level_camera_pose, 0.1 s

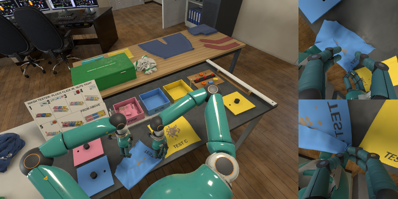R -7 818 364, 3 97 -23, 68 15 72, 0, tips 0 -7 144, 12 6 145, -12 7 146. L -171 735 367, 2 100 -4, 13 4 99, 33, tips 0 25 145, 12 -25 146, -12 -25 146. Base. Camera 850, -6 71 70, 100 9 0
R498705341503597477568515572000t500500500i500500500m500500500 L457684342502600496513504599033t500500500i500500500m500500500 B500500500

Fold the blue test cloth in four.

Rt500506497i500495498m500494498 L458685347501600497526502596029t500497500i500502500m500502500
